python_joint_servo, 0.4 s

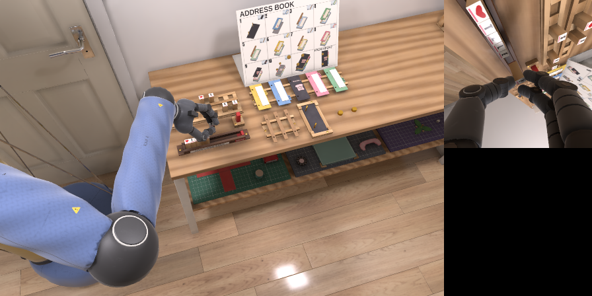R joints 68 33 -103 110 -40 -60 74, 759 -35 111, 64 10 -76, 26 90 34, 6, tips 0 -15 175, 15 18 178, -15 10 176. Torso joints 907. Base. Camera 667 -684 1067, 10 50 -86, 98 -22 -2
arm.servo_j([1.185, 0.580, -1.798, 1.918, -0.693, -1.050, 1.292])
arm.gripper.move(0.006)
arm.move_thumb(0.000, -0.015, 0.175)
arm.move_index(0.015, 0.018, 0.178)
arm.move_middle(-0.015, 0.010, 0.176)
torso.move(0.907)
base.move(0.000, 0.000, 0.000)

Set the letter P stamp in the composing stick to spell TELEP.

arm.servo_j([1.185, 0.596, -1.814, 1.925, -0.660, -1.048, 1.269])
arm.gripper.move(0.000)
arm.move_thumb(0.000, -0.010, 0.173)
arm.move_index(0.015, 0.011, 0.175)
